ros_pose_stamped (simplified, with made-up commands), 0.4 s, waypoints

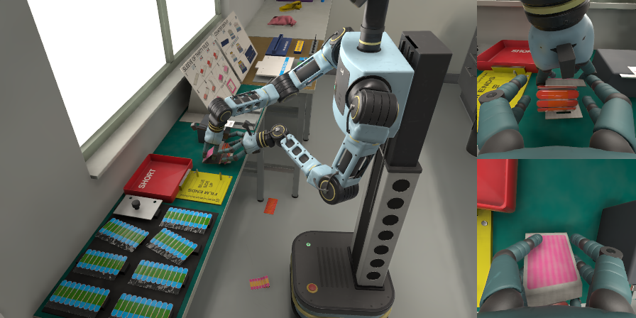R 571 -77 834, 26 -19 -95, -3 -98 19, 40, tips 19 -28 131, 19 28 131, -19 28 131, -19 -28 131. L 501 -48 872, 93 -11 -34, -12 -99 1, 86, tips 19 51 131, 19 -51 131, -19 -51 131, -19 51 131. Base. Camera 335 1083 1675, 9 -79 -60, -100 -8 -3
right_pose: {position: {x: 0.5707, y: -0.0768, z: 0.8335}, orientation: {x: 0.986, y: -0.002, z: 0.133, w: 0.097}}
right_gripper: {position: 0.0401}
right_thumb: {thumb_x: 0.0185, thumb_y: -0.0281, thumb_z: 0.1314}
right_index: {index_x: 0.0186, index_y: 0.0282, index_z: 0.1308}
right_middle: {middle_x: -0.0186, middle_y: 0.0278, middle_z: 0.1309}
right_ring: {ring_x: -0.0186, ring_y: -0.0282, ring_z: 0.1309}
left_pose: {position: {x: 0.5014, y: -0.0479, z: 0.8718}, orientation: {x: 0.818, y: -0.046, z: 0.572, w: 0.036}}
left_gripper: {position: 0.0861}
left_thumb: {thumb_x: 0.0186, thumb_y: 0.0513, thumb_z: 0.1315}
left_index: {index_x: 0.0186, index_y: -0.0510, index_z: 0.1311}
left_middle: {middle_x: -0.0186, middle_y: -0.0508, middle_z: 0.1313}
left_ring: {ring_x: -0.0186, ring_y: 0.0508, ring_z: 0.1310}
base: {forward: 0.0000, left: 0.0000, turn_left: 0.000}

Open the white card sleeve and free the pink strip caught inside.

right_pose: {position: {x: 0.5709, y: -0.0766, z: 0.8330}, orientation: {x: 0.986, y: -0.002, z: 0.133, w: 0.096}}
right_gripper: {position: 0.0407}
right_thumb: {thumb_x: 0.0184, thumb_y: -0.0285, thumb_z: 0.1311}
right_index: {index_x: 0.0186, index_y: 0.0283, index_z: 0.1307}
right_middle: {middle_x: -0.0186, middle_y: 0.0198, middle_z: 0.1291}
right_ring: {ring_x: -0.0186, ring_y: -0.0247, ring_z: 0.1308}
left_pose: {position: {x: 0.4974, y: -0.0484, z: 0.8772}, orientation: {x: 0.818, y: -0.037, z: 0.575, w: 0.011}}
left_gripper: {position: 0.0863}
left_thumb: {thumb_x: 0.0186, thumb_y: 0.0514, thumb_z: 0.1314}
left_index: {index_x: 0.0186, index_y: -0.0511, index_z: 0.1310}
left_middle: {middle_x: -0.0186, middle_y: -0.0514, middle_z: 0.1315}
left_ring: {ring_x: -0.0186, ring_y: 0.0515, ring_z: 0.1312}
base: {forward: 0.0000, left: -0.0001, turn_left: 0.000}
